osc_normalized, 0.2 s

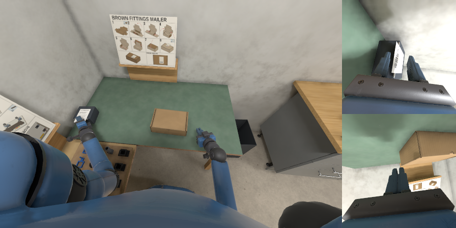R 498 -108 116, 80 33 -50, -38 93 0, 4. L 476 689 87, 60 75 -26, 34 5 94, 44. Base. Head 8 55. Camera 102 11 835, 57 8 -82, 14 -99 0

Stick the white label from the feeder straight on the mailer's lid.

[0.000, 0.000, 0.000, 0.000, 0.000, 0.000, 0.85, 0.017, 0.028, -0.008, 0.000, 0.000, 0.000, 0.14, 0.000, 0.000, 0.000, 0.000, 0.000]
